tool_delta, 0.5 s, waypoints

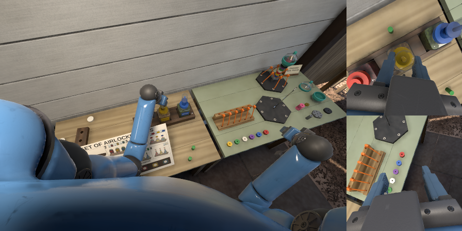R 515 570 235, 46 74 48, 71 1 -70, 68. L -65 671 482, 17 89 42, 93 -1 -36, 36. Base. Camera 887, 0 86 51, 100 0 0

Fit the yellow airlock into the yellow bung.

R500501500 L500500499501498500514 B500499500
